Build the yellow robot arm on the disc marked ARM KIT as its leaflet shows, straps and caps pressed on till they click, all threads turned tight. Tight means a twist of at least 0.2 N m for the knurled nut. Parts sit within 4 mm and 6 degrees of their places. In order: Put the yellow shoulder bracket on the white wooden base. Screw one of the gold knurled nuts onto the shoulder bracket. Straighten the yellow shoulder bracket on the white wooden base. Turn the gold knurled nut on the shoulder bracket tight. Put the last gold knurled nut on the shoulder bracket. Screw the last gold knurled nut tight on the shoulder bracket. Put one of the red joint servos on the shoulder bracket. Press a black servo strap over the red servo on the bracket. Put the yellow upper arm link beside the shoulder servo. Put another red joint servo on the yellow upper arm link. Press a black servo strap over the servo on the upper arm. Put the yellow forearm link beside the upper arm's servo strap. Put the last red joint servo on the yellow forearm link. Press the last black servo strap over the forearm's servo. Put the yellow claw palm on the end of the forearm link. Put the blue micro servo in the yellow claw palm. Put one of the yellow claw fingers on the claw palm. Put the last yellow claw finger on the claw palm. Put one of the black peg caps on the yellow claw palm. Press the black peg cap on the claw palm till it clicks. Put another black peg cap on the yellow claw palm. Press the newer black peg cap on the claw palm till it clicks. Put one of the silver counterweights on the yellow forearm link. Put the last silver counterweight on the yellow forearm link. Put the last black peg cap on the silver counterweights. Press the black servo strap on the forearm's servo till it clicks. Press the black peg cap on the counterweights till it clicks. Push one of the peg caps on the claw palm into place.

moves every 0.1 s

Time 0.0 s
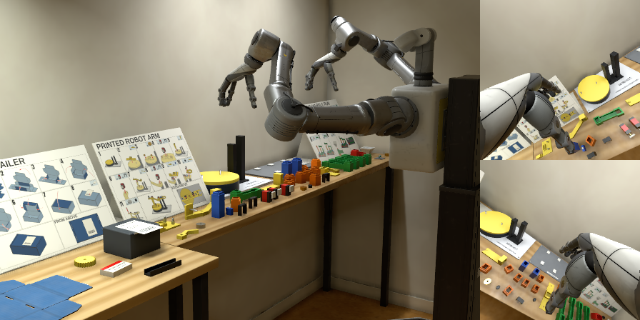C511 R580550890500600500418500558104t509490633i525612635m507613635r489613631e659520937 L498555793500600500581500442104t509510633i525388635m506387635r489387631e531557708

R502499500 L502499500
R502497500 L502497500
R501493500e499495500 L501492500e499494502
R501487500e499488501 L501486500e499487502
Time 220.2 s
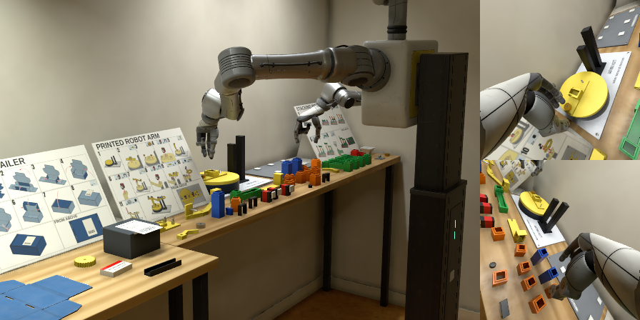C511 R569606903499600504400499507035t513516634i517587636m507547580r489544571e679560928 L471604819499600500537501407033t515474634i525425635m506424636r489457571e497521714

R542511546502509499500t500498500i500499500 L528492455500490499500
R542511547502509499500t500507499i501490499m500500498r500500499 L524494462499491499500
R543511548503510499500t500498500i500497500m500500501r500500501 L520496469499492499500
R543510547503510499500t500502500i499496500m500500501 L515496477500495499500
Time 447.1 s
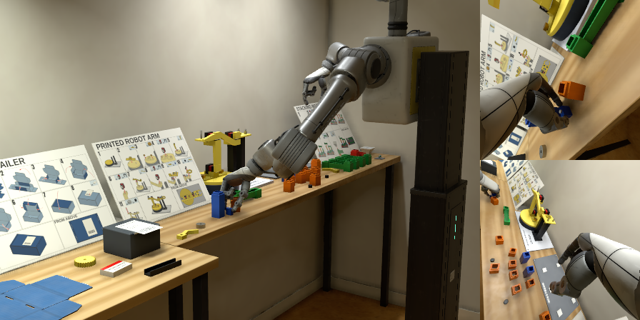C511 R575567918500600500400500491026t514521634i517580635m507547580r489544571e688508932 L488641770470588464577501436012t515469634i516427635m507453580r489457571e535577686

Lt501496500i500504500
Lt501496500i500504500
Lt500500499i500501500
Lt500494498i501507498m500500499r500499499
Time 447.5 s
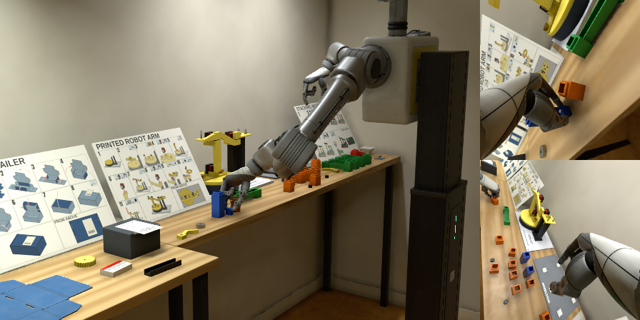C511 R575567918500600500400500491026t514521634i517580635m507547580r489544571e688508932 L488641770470588464577501436009t516467634i516430636m507453580r489457571e535577686

Lt501488496i502513496m500500496r500500497
Lt501483495i502516495r500500497
Lt501484495m500500497r500500497
Lt501484495m500500497r500500497
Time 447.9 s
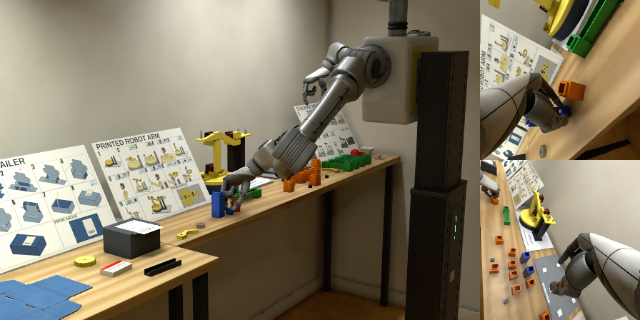C511 R575567918500600500400500491026t514521634i516580635m507547580r489544571e688508932 L488641770470588464577501436007t516465634i516432635m507453576r489457567e535577686

Lt501484495m500500497r500500497
Lt501485495m500500497r500500497
Lt501485495m500500497r500499497
Lt501485495m500500497r500499497
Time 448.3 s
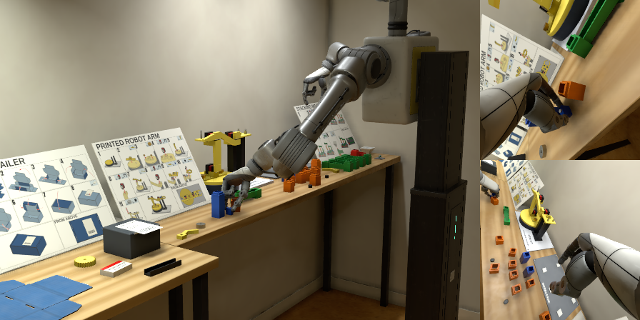C511 R575567918500600500400500491026t514521634i517580635m507547580r489544571e688508932 L488641770470588464577501436007t516465634i516431635m507453572r489456563e535577686

Lt501485495m500500497
Lt501485495m500500497r500499498
L501498500t501485495m500499498
L501491499t501485495m500499498r499498499
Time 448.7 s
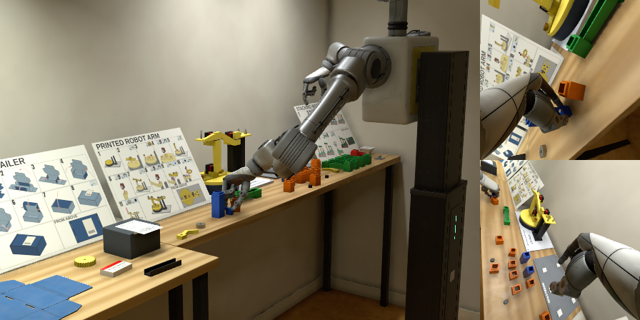C511 R575567918500600500400500491026t514521634i516580635m507547580r489544571e688508932 L488641770470588464577501436007t516465633i516431635m507452569r489455561e535577686

L501481499t501485495
L501468500t501485495e489486497
L500458502t501485495e485483499
L501451514t501485495e481489510
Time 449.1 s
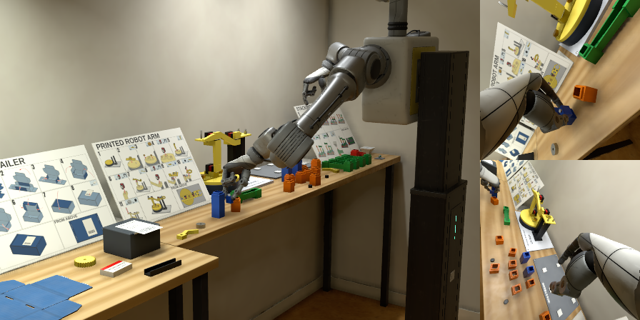C511 R575567918500600500400500491026t514521634i516580635m507547580r489544571e688508932 L488628771469588465577501436007t516465633i516431635m507452567r489453560e532572685

L502450528t501485495e476499526
L503456543499499500500t501485496e471511545
L503464553t501485496
L503468558499499500500t501485495
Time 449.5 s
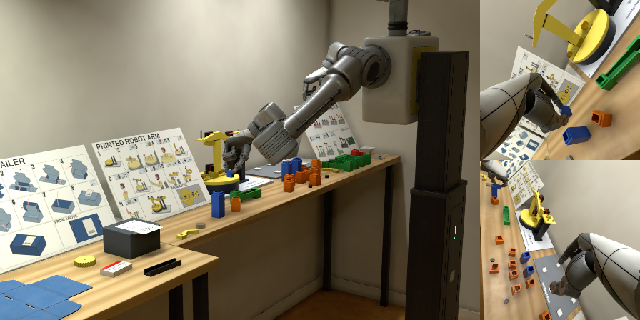C511 R575567918500600500400500491026t514521634i517580635m507547580r489544571e688508932 L489610787470588464578501437007t516465634i516431635m507452567r489453560e521575702

L504468559500499500500t501485495
L505468558500499500500t501485495e477505573
L504469557500499500500t501485495e480498573
L504469557500499500500t501485495e483491571
